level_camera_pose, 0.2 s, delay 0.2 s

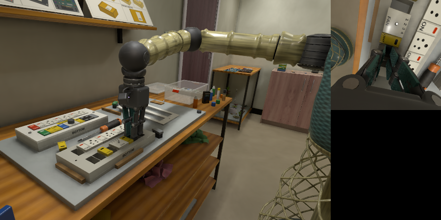R -88 283 582, -1 100 -1, -84 0 54, 14. Base. Camera 1138, 2 34 94, 100 -5 0
R478571395499600499416500554014 B500500500

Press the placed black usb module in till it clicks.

R478569396501600500416501554053
